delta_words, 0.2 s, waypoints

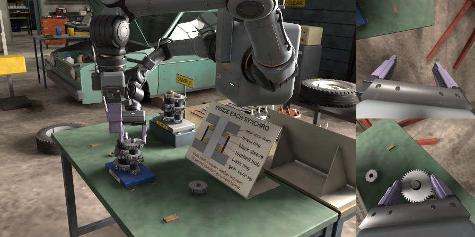R -175 559 1277, 4 77 -64, -100 0 -6, 78. L -149 286 775, 0 100 0, 22 0 -97, 94. Base. Camera 732, 0 34 94, 100 -1 0

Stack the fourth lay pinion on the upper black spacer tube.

R left 1 tipaway 0 open 10 L right 0 B500500500
